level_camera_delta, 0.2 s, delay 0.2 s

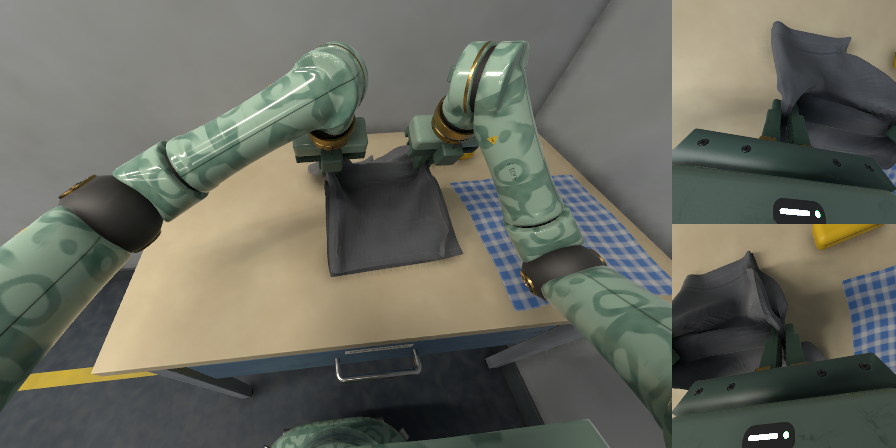R 170 322 408, -4 91 42, 100 0 10, 7. L -13 320 391, -3 91 42, 100 -1 10, 10. Base. Head -6 52. Camera 1266, 0 79 62, 100 0 0

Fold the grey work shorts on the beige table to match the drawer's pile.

R499445513519500502498 L498444513520499502495 B500500500
